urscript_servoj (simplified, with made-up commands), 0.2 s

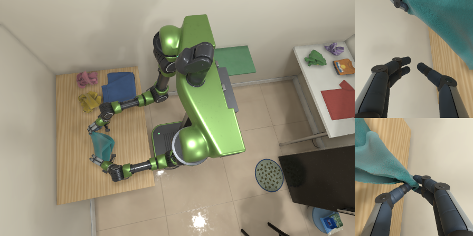R joints -14 2 102 4 -82 -10, 612 -55 265, 80 37 -47, 43 19 88, 0, tips 0 -8 145, 12 6 147, -12 4 146. L joints 4 -2 96 26 -67 -47, 611 121 256, 77 -61 -21, -16 13 -98, 13, tips 0 15 145, 12 -14 146, -12 -14 147. Torso joints 818. Base. Camera 210 297 1524, -14 -27 -95, -98 19 9
right: servoj([-0.2492, 0.0377, 1.7788, 0.0714, -1.4377, -0.1735])
right: rq_move(255)
right: set_thumb([0.000, -0.008, 0.145])
right: set_index([0.012, 0.006, 0.147])
right: set_middle([-0.012, 0.004, 0.146])
left: servoj([0.0694, -0.0313, 1.6804, 0.4624, -1.1676, -0.8182])
left: rq_move(229)
left: set_thumb([0.000, 0.015, 0.145])
left: set_index([0.012, -0.014, 0.146])
left: set_middle([-0.012, -0.014, 0.147])
set_torso([0.818])
set_base([0.000, 0.000, 0.0000])

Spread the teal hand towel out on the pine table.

right: set_thumb([0.000, 0.023, 0.124])
right: set_index([0.012, -0.020, 0.132])
right: set_middle([-0.012, -0.019, 0.132])
left: set_thumb([0.000, 0.016, 0.145])
set_base([0.000, 0.000, 0.0002])
